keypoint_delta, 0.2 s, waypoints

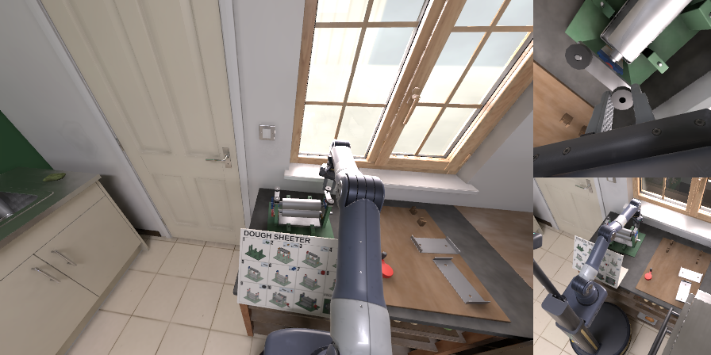R 303 581 656, 0 100 0, -83 0 56, 27. Base. Camera 798, 0 61 79, 100 0 0

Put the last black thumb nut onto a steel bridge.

R501502500492500505507500495 B500500500
